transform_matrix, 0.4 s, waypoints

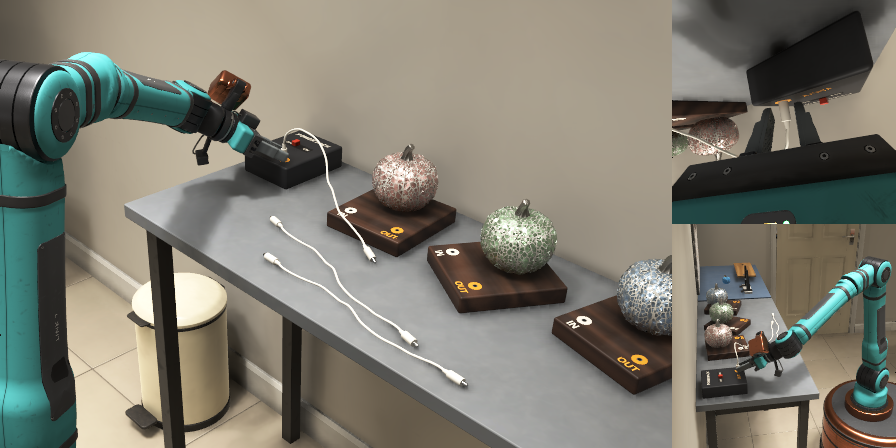R 783 221 920, 76 -36 -54, 43 90 0, 28. Camera -342 -902 1624, 67 57 -48, 66 -75 3
matrix: -0.483 0.432 0.761 0.783 0.233 0.902 -0.364 0.221 -0.844 0.001 -0.537 0.920; gripper: 0.028

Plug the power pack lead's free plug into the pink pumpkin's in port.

matrix: -0.500 0.417 0.759 0.759 0.227 0.909 -0.349 0.230 -0.836 -0.002 -0.549 0.928
